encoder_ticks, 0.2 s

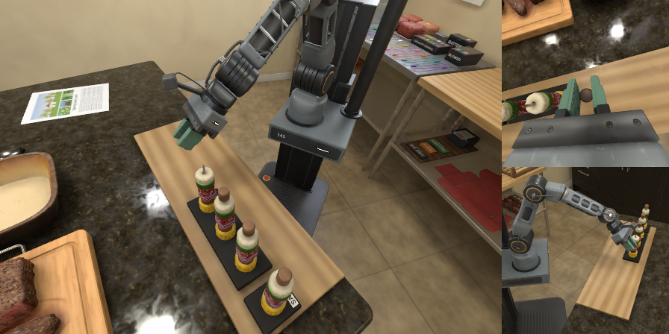R joints 11 15 103 -44 25 -122, 590 -162 177, 58 -42 -70, -58 -82 1, 21. Torso joints 495. Base. Camera 908 151 552, -62 -27 -74, -45 89 5
2177,2217,3225,1552,2335,657,21,495,0,0,2048

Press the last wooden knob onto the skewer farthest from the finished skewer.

2119,2206,3202,1597,2361,606,0,495,0,0,2048
